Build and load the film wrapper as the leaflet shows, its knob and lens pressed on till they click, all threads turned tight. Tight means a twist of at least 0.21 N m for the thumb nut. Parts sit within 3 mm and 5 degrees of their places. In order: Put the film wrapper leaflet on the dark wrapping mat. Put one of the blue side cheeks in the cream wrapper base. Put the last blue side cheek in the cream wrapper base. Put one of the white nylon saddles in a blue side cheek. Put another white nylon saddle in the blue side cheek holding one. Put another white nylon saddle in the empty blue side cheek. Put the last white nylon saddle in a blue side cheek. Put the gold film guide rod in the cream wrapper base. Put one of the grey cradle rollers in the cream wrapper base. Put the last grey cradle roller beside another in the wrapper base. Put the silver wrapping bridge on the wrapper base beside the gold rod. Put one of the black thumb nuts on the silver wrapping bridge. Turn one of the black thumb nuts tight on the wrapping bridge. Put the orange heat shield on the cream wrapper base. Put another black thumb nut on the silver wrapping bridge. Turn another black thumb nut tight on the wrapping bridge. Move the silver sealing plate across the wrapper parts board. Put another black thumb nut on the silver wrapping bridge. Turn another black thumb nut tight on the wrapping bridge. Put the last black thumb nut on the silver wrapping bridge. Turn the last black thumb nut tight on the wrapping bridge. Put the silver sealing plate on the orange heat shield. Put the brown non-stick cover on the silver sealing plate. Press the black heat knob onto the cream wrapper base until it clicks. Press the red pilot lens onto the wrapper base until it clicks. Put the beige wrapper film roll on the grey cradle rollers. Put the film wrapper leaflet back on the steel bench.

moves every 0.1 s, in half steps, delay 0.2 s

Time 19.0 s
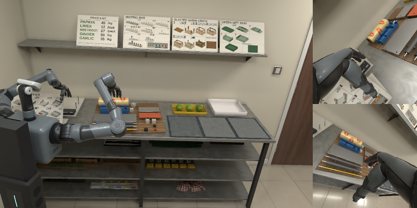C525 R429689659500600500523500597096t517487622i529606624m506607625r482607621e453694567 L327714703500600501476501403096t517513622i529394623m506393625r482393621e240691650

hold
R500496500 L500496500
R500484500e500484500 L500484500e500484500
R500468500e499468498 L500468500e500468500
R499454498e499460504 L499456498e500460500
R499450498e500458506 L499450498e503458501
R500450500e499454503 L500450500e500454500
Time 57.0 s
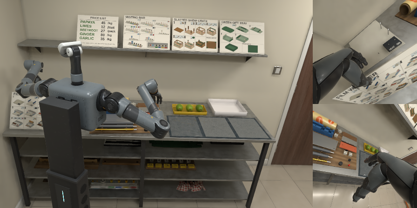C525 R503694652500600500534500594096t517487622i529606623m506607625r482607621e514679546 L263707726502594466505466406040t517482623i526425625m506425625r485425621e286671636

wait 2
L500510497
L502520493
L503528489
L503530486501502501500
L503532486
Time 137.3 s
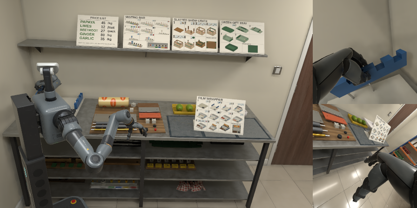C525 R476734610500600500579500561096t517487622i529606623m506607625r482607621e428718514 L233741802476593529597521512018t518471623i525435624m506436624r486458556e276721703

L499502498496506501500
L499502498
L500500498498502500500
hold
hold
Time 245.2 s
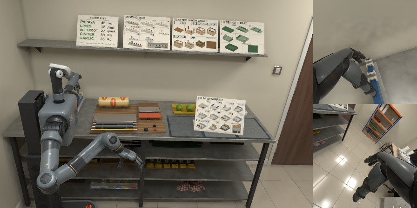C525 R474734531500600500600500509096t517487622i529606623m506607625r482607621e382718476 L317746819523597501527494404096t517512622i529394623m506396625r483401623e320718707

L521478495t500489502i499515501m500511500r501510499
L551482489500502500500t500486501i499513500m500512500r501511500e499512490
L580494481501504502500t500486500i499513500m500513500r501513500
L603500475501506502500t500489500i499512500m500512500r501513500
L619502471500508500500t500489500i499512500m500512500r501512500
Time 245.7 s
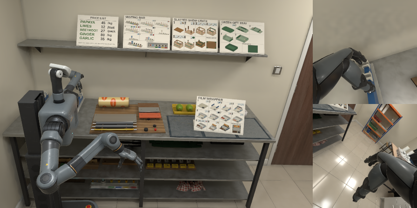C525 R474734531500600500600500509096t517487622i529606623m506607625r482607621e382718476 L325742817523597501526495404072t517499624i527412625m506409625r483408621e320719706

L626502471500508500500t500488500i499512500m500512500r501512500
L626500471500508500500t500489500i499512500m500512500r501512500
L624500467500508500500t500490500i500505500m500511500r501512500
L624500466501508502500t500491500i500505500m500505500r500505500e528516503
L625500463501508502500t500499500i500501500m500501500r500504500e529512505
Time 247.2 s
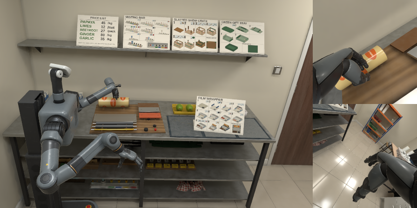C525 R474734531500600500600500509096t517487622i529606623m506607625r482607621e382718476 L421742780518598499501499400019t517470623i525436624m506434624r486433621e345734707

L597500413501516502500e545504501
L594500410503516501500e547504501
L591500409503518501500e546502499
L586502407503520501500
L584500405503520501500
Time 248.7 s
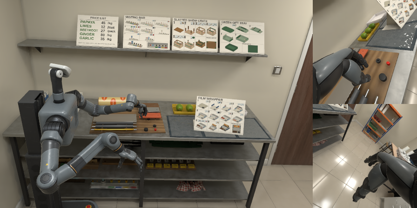C525 R474734531500600500600500509096t517487622i529606623m506607625r482607621e382718476 L486742697513599502446509416023t516473624i525434625m506433624r486433621e386736699

L540502376504528499500e548500462
L538500377504528501500e548498460
L533500376504526501500e548496456
L531500375504526499500e546494455
L526500374504528499500e543492453
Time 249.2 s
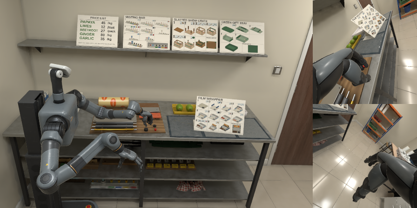C525 R474734531500600500600500509096t517487622i529606623m506607625r482607621e382718476 L497742664513599504427513432023t516473624i525434625m506433624r486433621e399736689

L524500375504528499500
L523500378504526499500
L523500382504526499500
L520500398504522499500
L514500419504518499500e527484463
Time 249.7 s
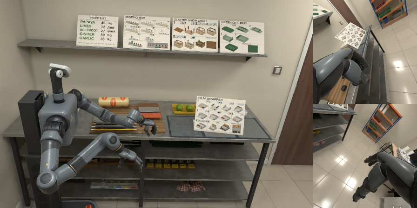C525 R474734531500600500600500509096t517487622i529606623m506607625r482607621e382718476 L503742630515599505413516453023t516473624i525434625m506433624r486433621e412734675

L510498444502514499500
L507498464500508500500
L502500482500504500500
hold
hold
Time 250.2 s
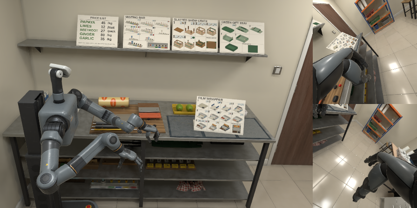C525 R474734531500600500600500509096t517487622i529606623m506607625r482607621e382718476 L506742612516599506408517465023t516473624i525434625m506433624r486433621e418730665

hold
hold
hold
L501500504
hold
hold
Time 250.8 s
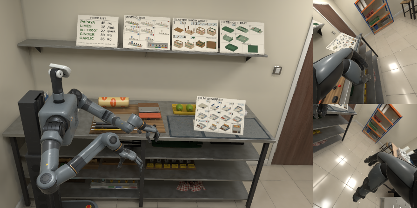C525 R474734531500600500600500509096t517487622i529606623m506607625r482607621e382718476 L506742612516599506408517466023t516473624i525434625m506433624r486433621e418730665

hold
B500500497
B500500490
B500500484
B500500487
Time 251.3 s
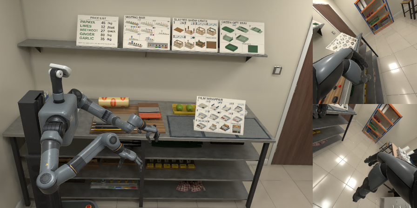C525 R474734530500600500600500509096t517487622i529606623m506607625r482607621e382718476 L507742612516599506407517466023t516473624i525434625m506433624r486433621e418730665

B494500495
B482500501
B468500502
B456500502
B447500501
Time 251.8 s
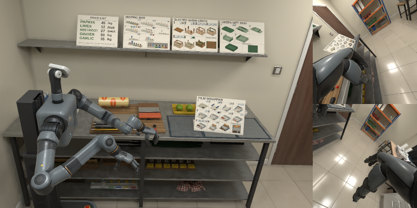C525 R468735526499600500600501506096t517487622i529606623m506607625r482607621e375718474 L504743607516599506406517469023t516473624i525434625m506433624r486433621e417730662

B442500500
B440500500
B443500500
B450500500
B461500500
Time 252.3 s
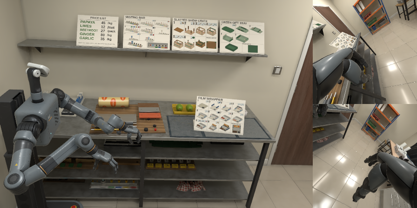C525 R437734524500600500600500506096t517487622i529606623m506607625r482607621e347718473 L472742605516599506407517469023t516473624i525434625m506433624r486433621e389730661

B474500500
B489500501
B498500506
B501500518
B500500533
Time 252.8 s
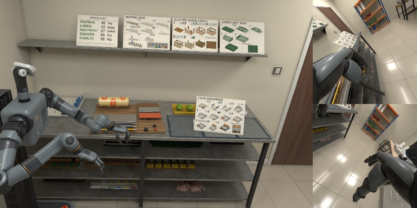C525 R421734524501600500600499506096t517487622i529606623m506607625r482607621e328718472 L457742605517598506407518469023t516473624i525434625m506433624r486433621e370730660

R497496503 L495498504 B500500547
R496496506 B500500557
L499500504 B500500565
R503502503 L503502503 B500500571
B500500574
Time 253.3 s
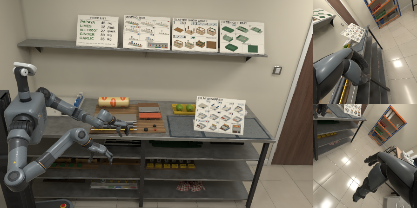C525 R431734544500600500598500522096t517487622i529606623m506607625r482607621e344718477 L453742630515598508413517455023t516473624i525434625m506433624r486433621e361730669

B500500575
R498498500 B500500573
L498498500 B500500568
B500500561
B500500550
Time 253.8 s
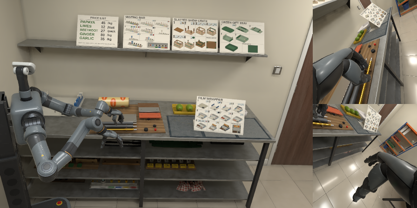C525 R439734584500600500588500547096t517487622i529606623m506607625r482607621e374718495 L437742672512599512428517433023t516473624i525434625m506433624r486433621e337730684

B500500539
R499500496 L501500496 B500500525
B500500512
R501500496 L503498495
L503498497
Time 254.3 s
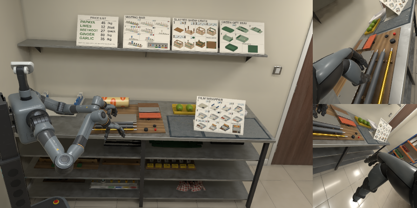C525 R438734605500600499580500560096t517487622i529606623m506607625r482607621e389718510 L423743693510599513439517422023t516473624i525434625m506433624r486433621e320730690

hold
hold
hold
E495500
E477500
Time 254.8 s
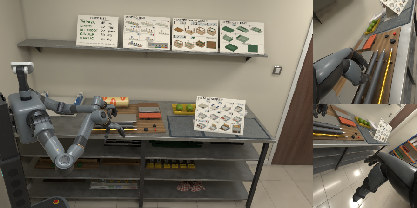C525 R439734605500600500580500560096t517487622i529606623m506607625r482607621e389718510 L423742692510599514439517422023t516473624i525434625m506433624r486433621e320730690

E448500
E415500
E385500
E365500
E356500
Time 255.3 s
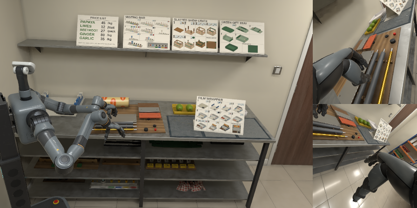C525 R439734605500600500580500560096t517487622i529606623m506607625r482607621e389718510 L423742692510599514439517422023t516473624i525434625m506433624r486433621e320730690

E359500
E375500
E402500
E437500
hold
